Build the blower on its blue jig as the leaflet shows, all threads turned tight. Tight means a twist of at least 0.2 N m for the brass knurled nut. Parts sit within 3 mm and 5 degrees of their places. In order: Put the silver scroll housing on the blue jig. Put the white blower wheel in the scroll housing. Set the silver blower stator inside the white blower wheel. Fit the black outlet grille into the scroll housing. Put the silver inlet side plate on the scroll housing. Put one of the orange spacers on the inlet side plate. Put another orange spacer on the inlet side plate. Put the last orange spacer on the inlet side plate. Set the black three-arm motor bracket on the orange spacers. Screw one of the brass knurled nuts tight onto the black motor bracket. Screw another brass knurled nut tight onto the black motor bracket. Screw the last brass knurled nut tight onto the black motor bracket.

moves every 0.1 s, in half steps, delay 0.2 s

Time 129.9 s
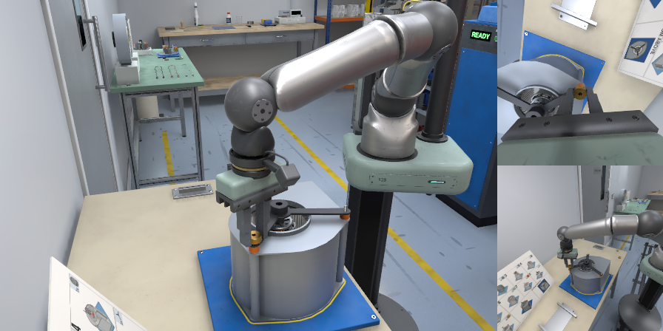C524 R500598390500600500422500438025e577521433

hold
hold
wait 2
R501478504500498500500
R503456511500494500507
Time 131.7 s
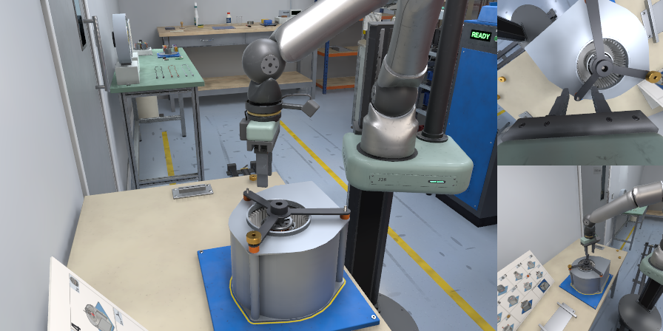C524 R507591435500600499489500401043e584490461

R518536609500444500500
R517542607502444501500
R516550604502446501500
R516556603500448500500
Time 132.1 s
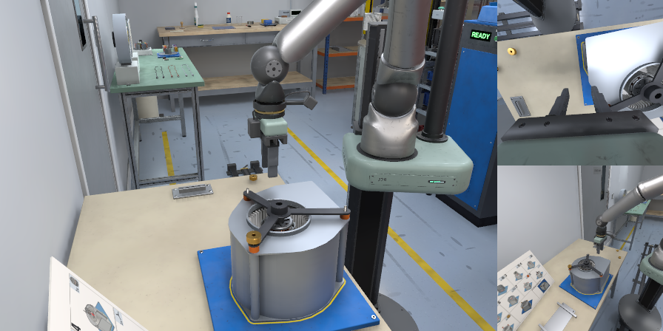C524 R511599458500600500531500405043e580484475

R517560601500448500500
R515562600500448500500
R515562600502448501500
R515560598502450501500
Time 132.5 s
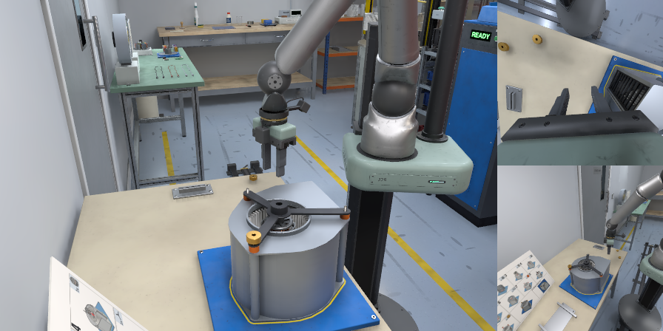C524 R515612481500600499566500425043e570483483

R516560596500450500500
R515558594500452500500e425520549
R515554585502456501500
R513548570502462501500
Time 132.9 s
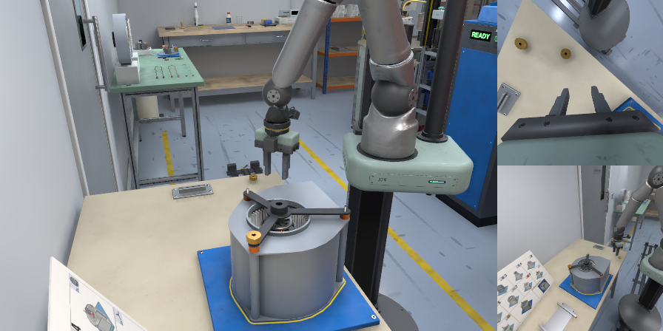C524 R518625503500600499589500455043e555487492

R508540546500476500500
R502534521500490500500
R500520506
hold
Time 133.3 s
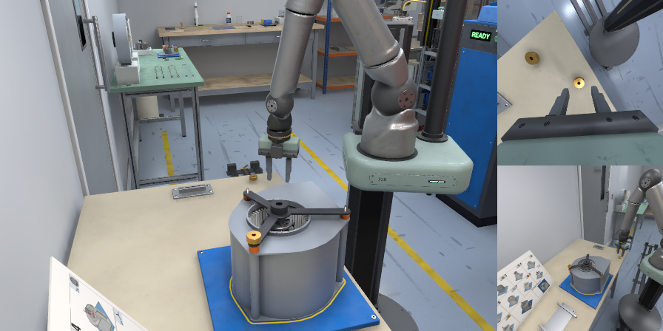C524 R520636516500600500597500477043e543491504

hold
hold
R498516499
R496530499
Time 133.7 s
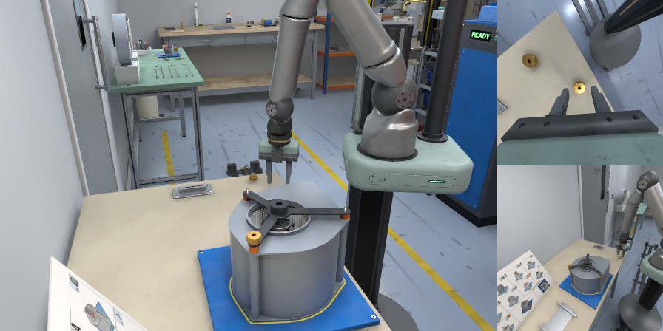C524 R520637516500600500597500478043e542492505

R496532499
R501524498
hold
R500502500
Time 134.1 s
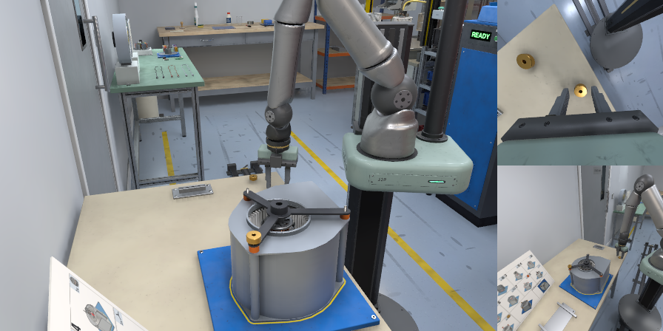C524 R520643516500600500597500478043e536496509

R500500500
R500500500500498500460
R500500500500498500460
R500500500500500500471
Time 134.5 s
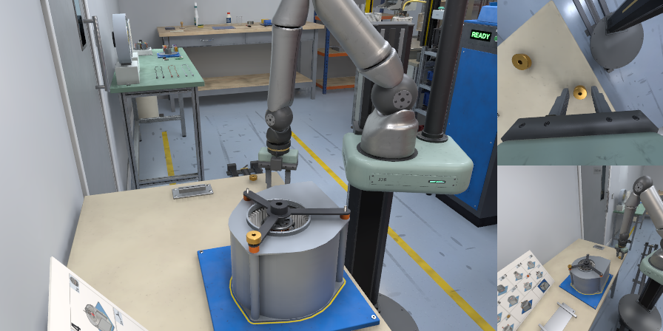C524 R520644516500600500597500478042e536496510

hold
hold
hold
R497476495500496500500
R494450484500486500500
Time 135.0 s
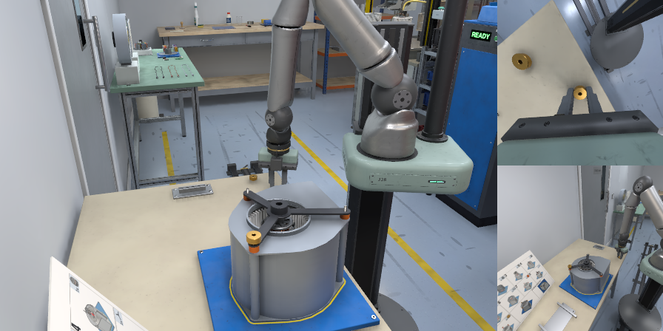C524 R520644516500600500598500478023e536496510

R491440454500466500500
R481440428500446500500
R475440412501434498500
R473438405500428500500e564478452
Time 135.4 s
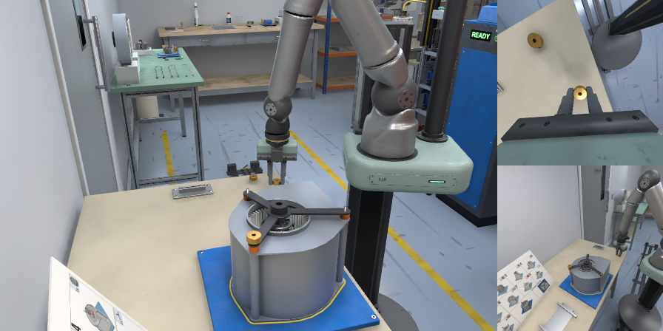C524 R517632507500600500600500503023e549489497

R474440403500426500500e557480469
R474440403500426500500
R472438402500426500500
R474438403500426500500
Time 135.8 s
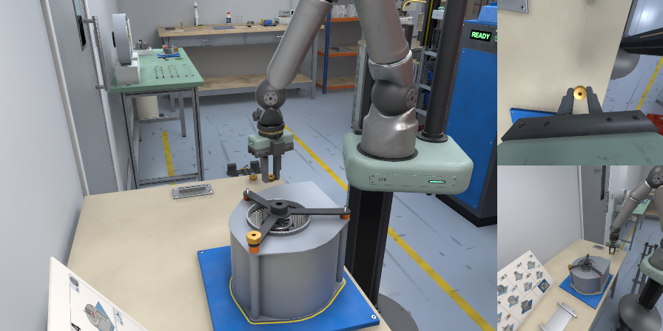C524 R511618485500600500582500557023e562484490

R474438403500428500500
R474440403498428499500
R474440403498426499500
R474440403498426499500
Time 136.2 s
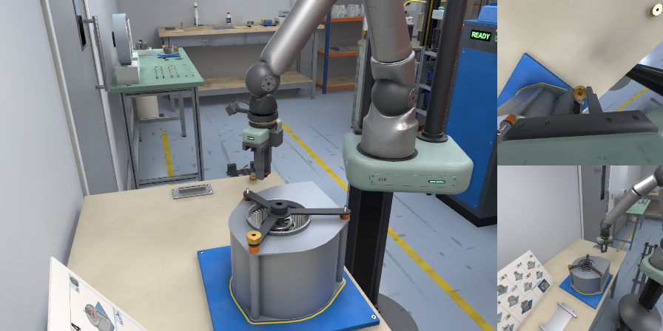C524 R506604463500600501538499592023e566483489

R475442405500430500500
R475446412500434500500
R480454425498444499500
R484468446498458499500
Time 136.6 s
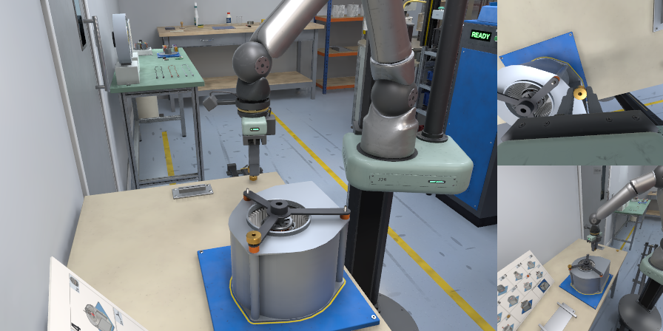C524 R500591442500600501484499599023e564485485

R491488466500474500500
R495502480500486500500
R498506493
R498502499
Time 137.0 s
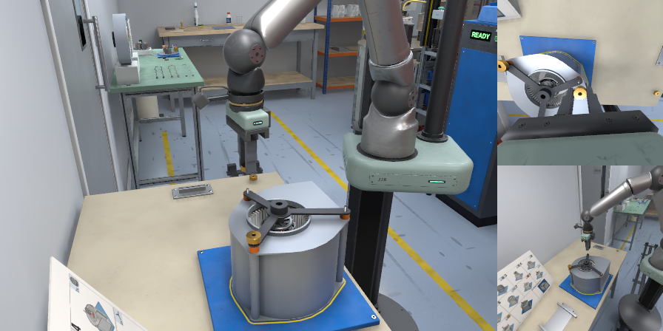C524 R498587433501600501461500592023e561487482

hold
hold
R500518500
R502534501499500502500
R500536500
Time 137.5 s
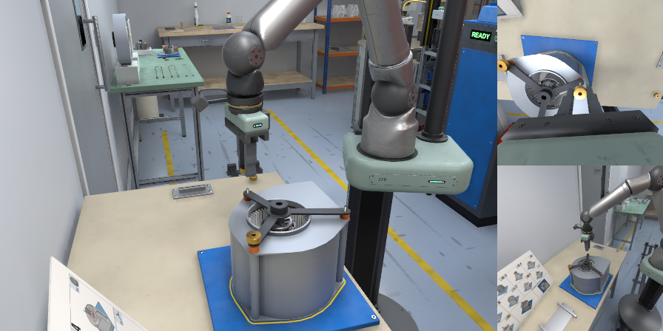C524 R498588433500600500461500592023e561487482

R502530501
R500524500
R500518500
R499510502
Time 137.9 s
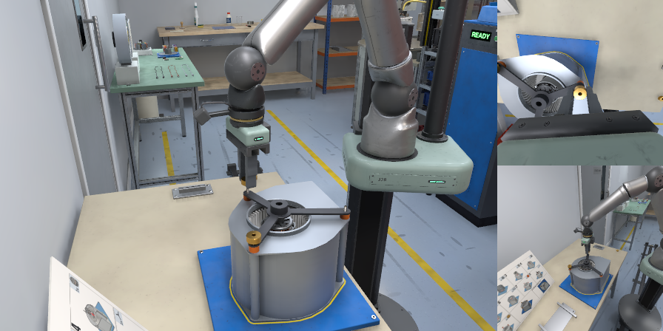C524 R498595433500600500461500592023e559489480

hold
R500500500
hold
R500500500500508500500
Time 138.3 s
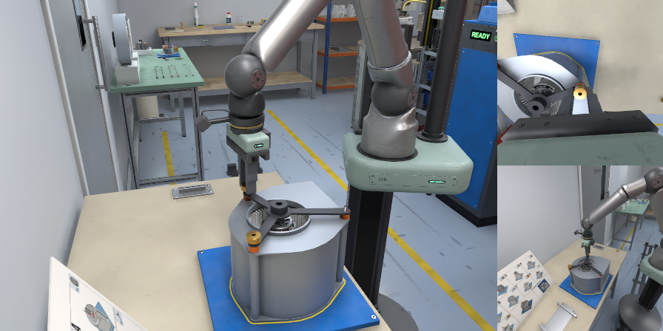C524 R498597433500600500461500592023e558489480

R500500500500550500500e511502484
R500500500500592500500
R500500500500610500500
R498500499500614500500
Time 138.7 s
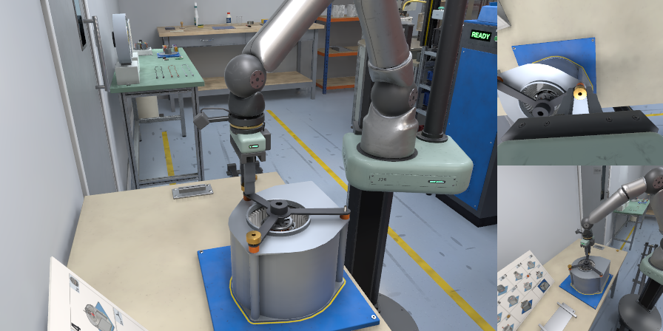C524 R498597433500600500497500600023e560489477

R498500499500616500500
R498500499500616500500
R498500501500614500500
R498500501500614500500e520506473
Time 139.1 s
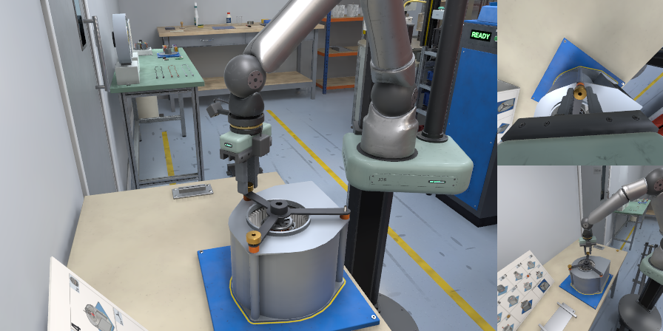C524 R498597433500600500576500565023e563490472

R499500502500614500500
R499500502500614500500
R499500502500614500500
R500500500500616500500
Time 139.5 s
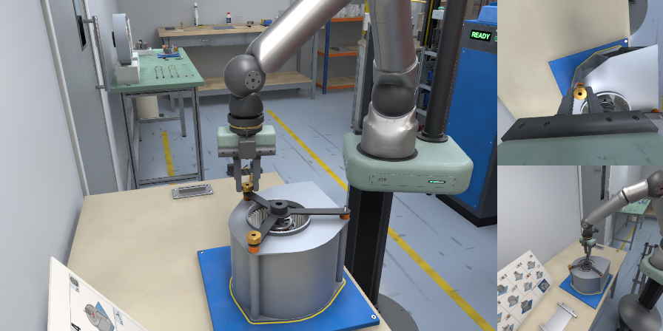C524 R498597433500600500596500472023e567492467

R500500500500616500500e523514465
R500500500500614500500
R500500500500614500500
R500500500500614500500
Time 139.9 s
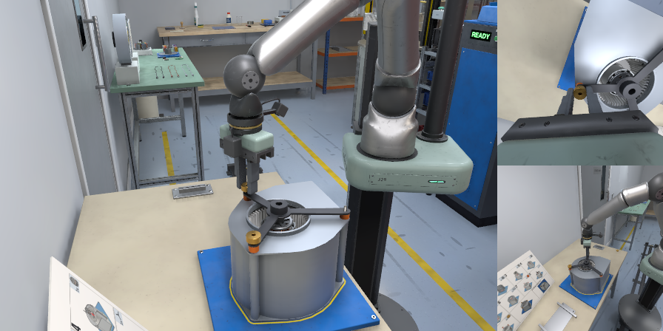C524 R498597433500600500548500412023e572494460

R500500500500616500500
R500500500500616500500e524524461
R501500498500614500500
R501500498500614500500
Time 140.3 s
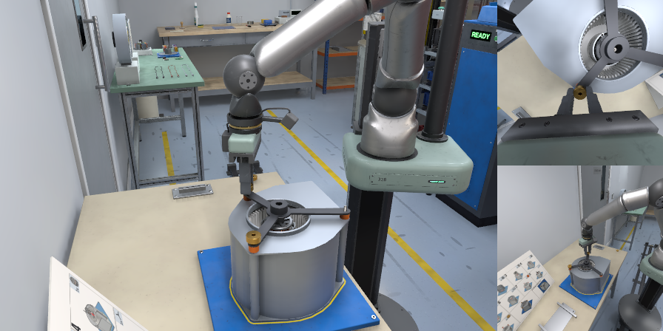C524 R497597433500600500462500407023e577499452

R501500498500614500500
R500500500500614500500e521534462
R500500500500614500500
R500500500500614500500
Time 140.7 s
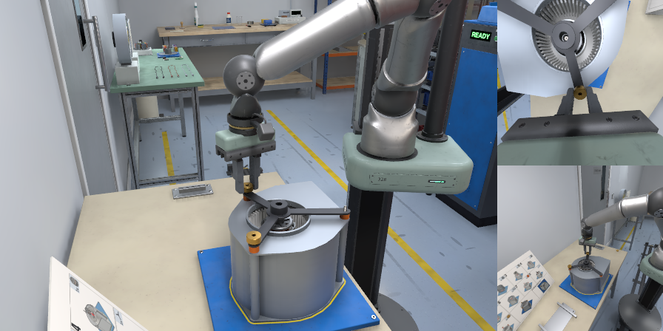C524 R498597433500600500404500471023e581506444

R500500500500616500500
R500500500500608500500e516540467
R500500500500564500500
R500500500500522500510
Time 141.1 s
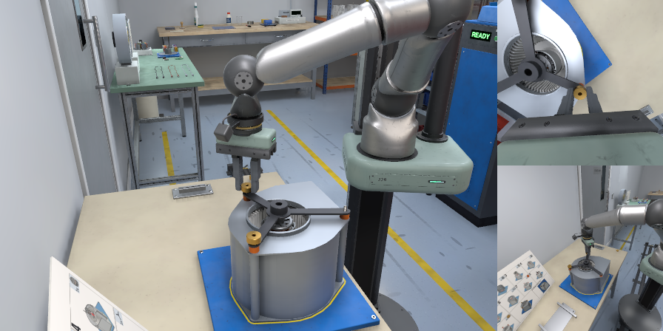C524 R498597433500600500416500554023e585514436

hold
hold
hold
R499500502502490501500
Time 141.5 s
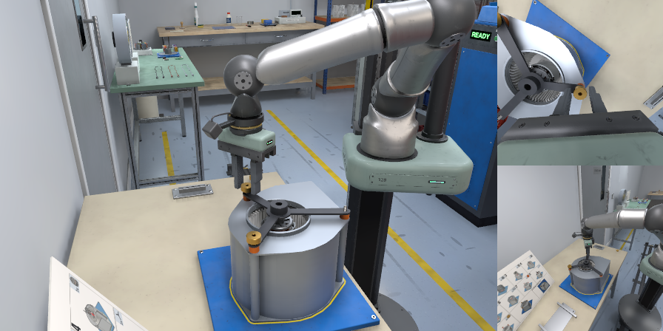C524 R498597433500600500422500562033e585515436

R500500500502450501500
R500500500500406500500
R500500500498388499500
R500500500500384500500e484464533
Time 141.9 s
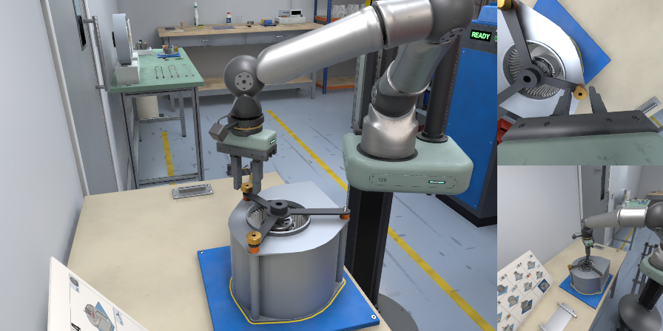C524 R498597433500600500404500528033e584511439

R500498500500384500500
R500498500500384500500
R498498499500384500500
R501500498500384500500e480476532
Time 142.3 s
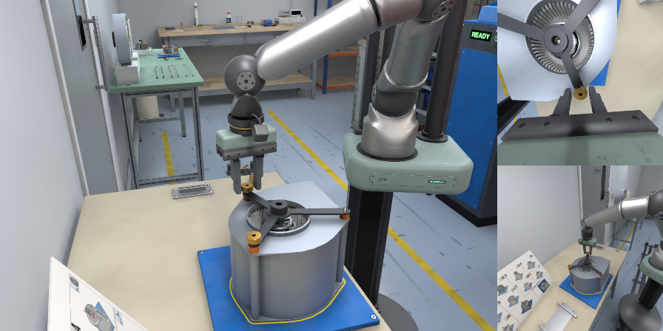C524 R498597433500600500418500443033e580503447

R500500500500384500500
R500500500502384501500
R500500500500384500500
R500500500501386498500
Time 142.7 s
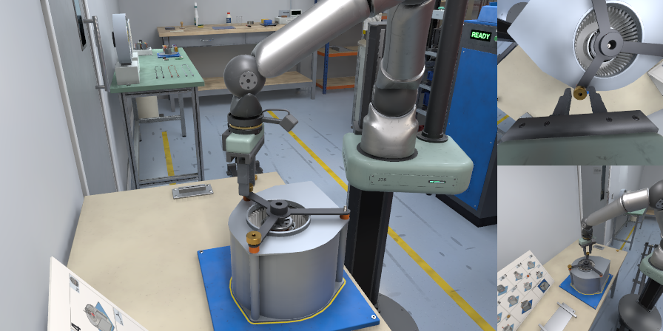C524 R497597433500600500494500400033e575497455

R499500502500384500500
R500500500500384500500e484486527
R500500500500384500500
R501500498500384500500
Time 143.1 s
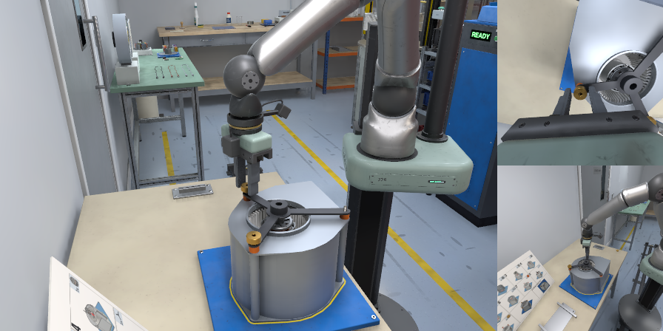C524 R498597433500600500574500433033e570493462

R500500500500386500500
R500498500500386500500
R500500500500384500500
R500500500500384500500
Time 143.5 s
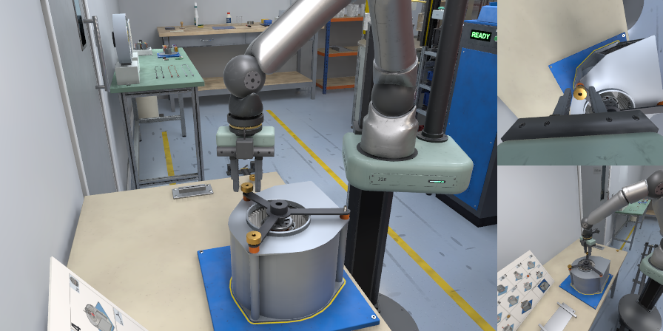C524 R498597433500600500599500516033e566491469

R500500500500384500500e488496519
R500500500500384500500
R500500500500384500500
R499500502500386500500
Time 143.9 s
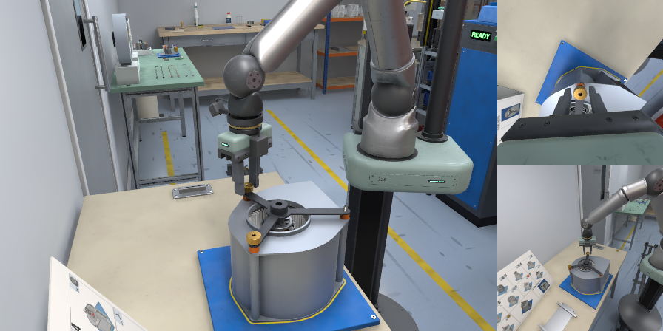C524 R498597433500600500549500587033e562490474

R500500500500386500500
R500500500500392500500
R500500500500434500500
R500500500500478500467
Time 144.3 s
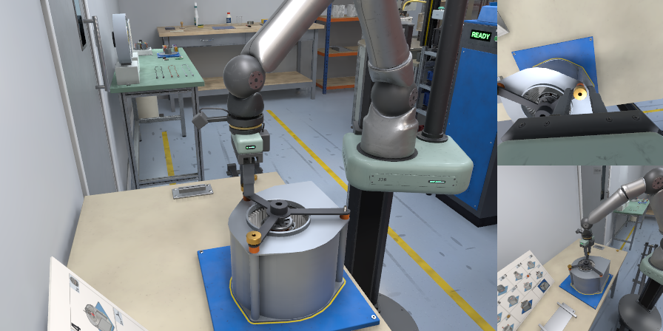C524 R498597433500600500465500594033e558489479

hold
hold
hold
hold
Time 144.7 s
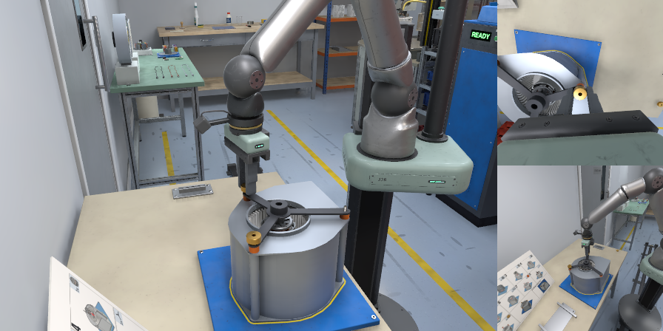C524 R498597433500600500456500590025e558489479

hold
R500500500500550500500
R500500500500600500500
R500500500500614500500
R500500500499616502500
R500500500499616502500
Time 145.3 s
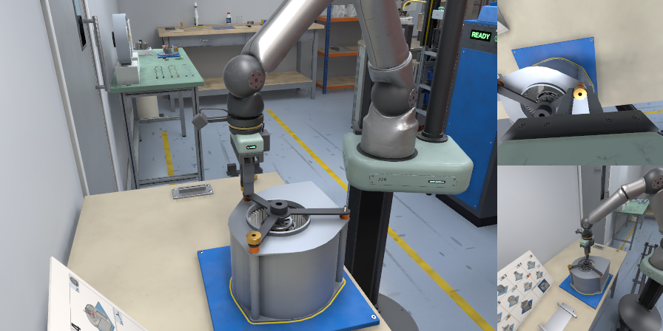C524 R498597433500600500504500600025e560490476

R500500500500616500500
R500500500500616500500
R500500500500616500500
R500500500500616500500
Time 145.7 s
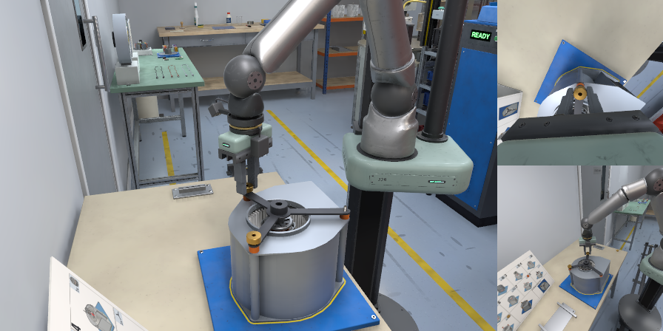C524 R498597433500600500580500559025e564490472

R500500500500614500500e521508471
R500500500500616500500
R500500500499616502500
R500500500500616500500
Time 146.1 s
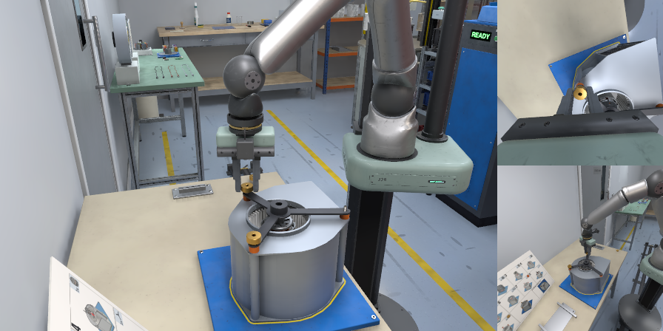C524 R498597433500600500597500474025e568492466

R500500500500616500500
R500500500500616500500
R500500500500616500500e523518463
R500500500500616500500
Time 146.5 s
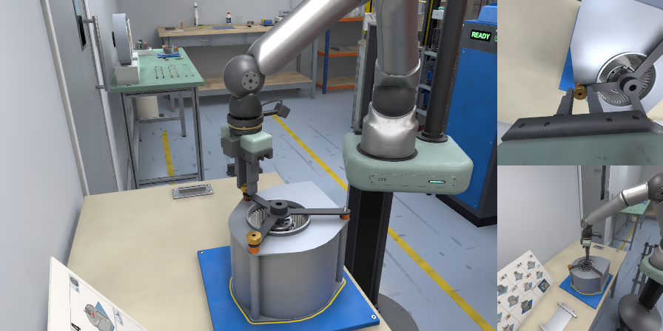C524 R498597433500600500540500408025e572494460

R500500500500616500500
R500500500500616500500
R500500500500616500500
R500500500500616500500e524532459
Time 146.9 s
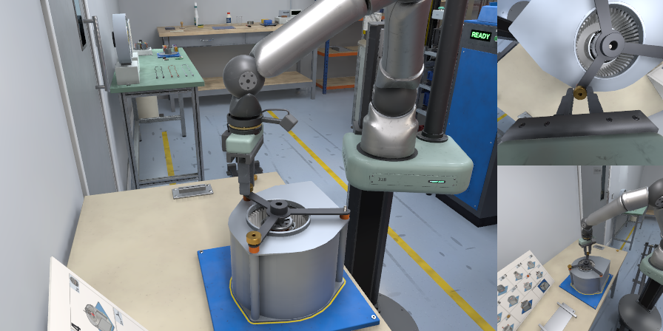C524 R498597433500600500453500412025e577499452

R500500500502614501500
R500500500502616501500
R500500500500616500500
R500500500500616500500
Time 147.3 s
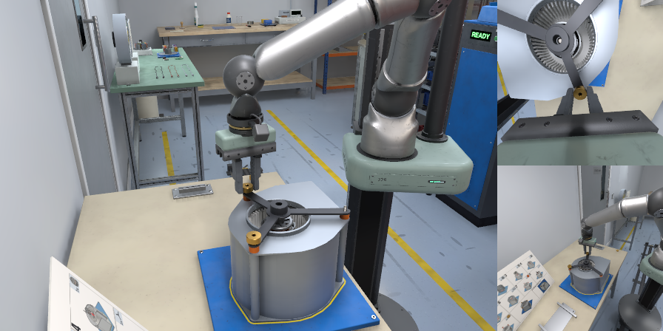C524 R498597433500600500402500481025e581506443

R500500500500608500500e516538465
R500500500502566501500
R500500500502522501510
R500500500499502502508
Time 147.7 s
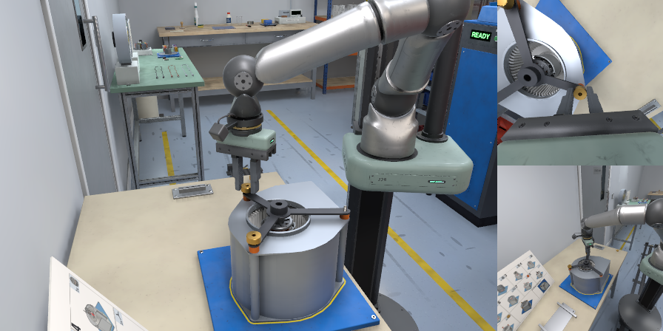C524 R498598433500600500419500559025e584513437

hold
R499500502500500500500
R499500502500492500500
R500500500500450500500
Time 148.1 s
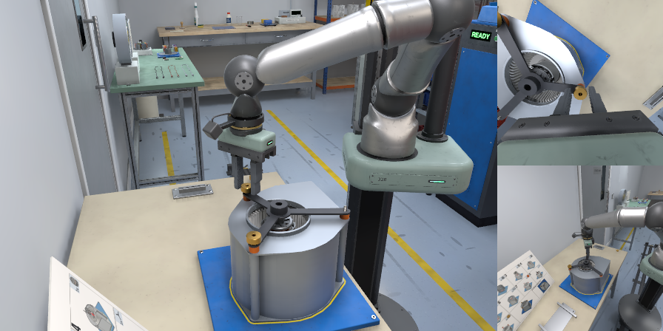C524 R498597433500600500421500562033e584513437

R500500500500406500500
R500500500500388500500
R500500500502384501500e484468533
R500500500502384501500
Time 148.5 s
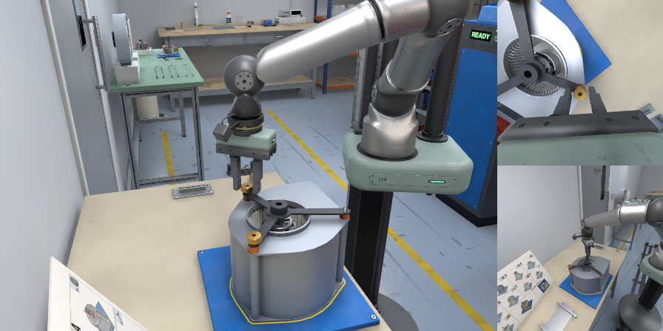C524 R497598433500600500402500518033e582507442

R500500500501384498500
R499500502501384498500
R500500500500384500500e482474534
R501500498500384500500
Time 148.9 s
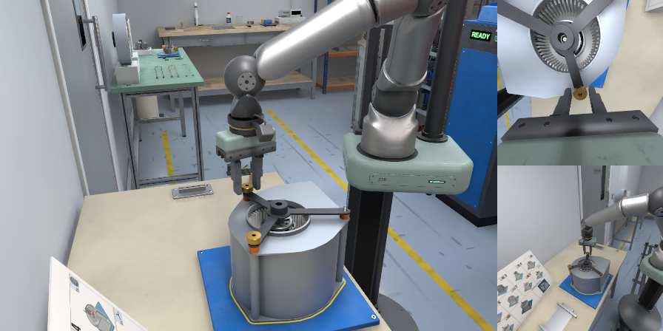C524 R497598433500600500425500434033e577500451

R500500500500384500500
R499498502500384500500
R500498500500386500500e481484530
R500500500501386498500
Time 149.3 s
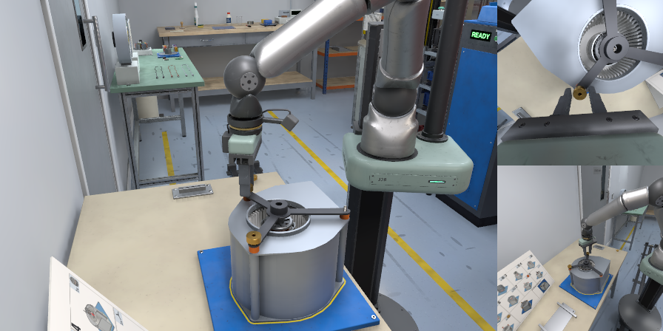C524 R497598433500600500505500400033e573495459

R500502500501384498500
R500500500500384500500
R500498500500384500500
R500500500500384500500
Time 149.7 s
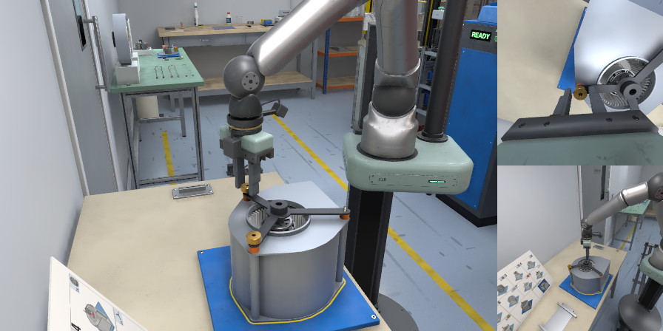C524 R497598433500600500581500441033e568492465

R500500500500384500500e486494521
R500500500500386500500
R500500500500384500500
R499500502500384500500
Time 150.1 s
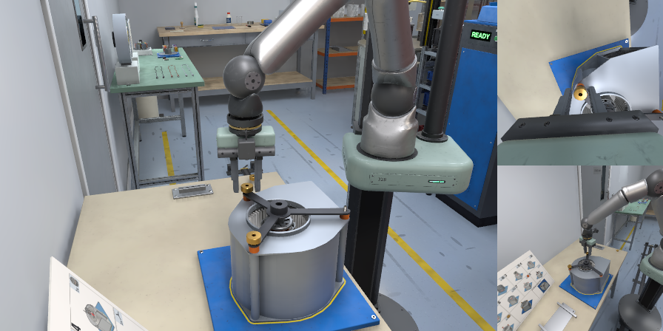C524 R498598433500600500596500527033e564491471

R500500500500384500500
R501500498500384500500
R500500500500386500500
R500500500500386500500
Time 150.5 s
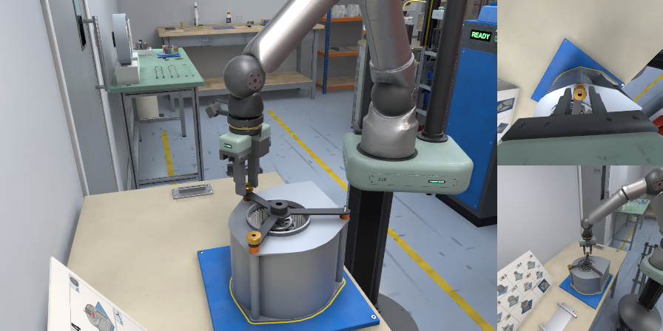C524 R497598433500600500539500592033e560490476

R500500500500392500500
R500500500500434500500
R500500500500478500467
hold
